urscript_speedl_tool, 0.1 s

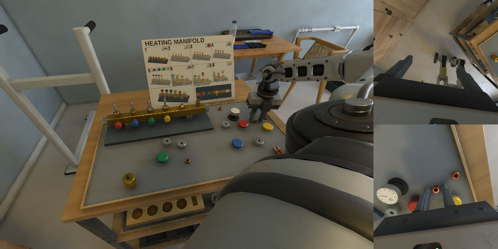R 293 447 504, 0 100 0, 100 0 -6, 28. L -425 198 -60, 0 100 0, 69 0 73, 110. Base. Head -47 43. Camera 1271, 0 69 73, 100 0 0

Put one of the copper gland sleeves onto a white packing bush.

speedl(in_tool([0.000, 0.001, 0.003, 0.00, 0.00, 0.00]), a=5) # right
rq_move(225) # right
speedl(in_tool([0.000, 0.000, 0.000, 0.00, 0.00, 0.00]), a=5) # left
rq_move(0) # left
set_base([0.000, 0.000, 0.00])
set_head([0.00, 0.00])
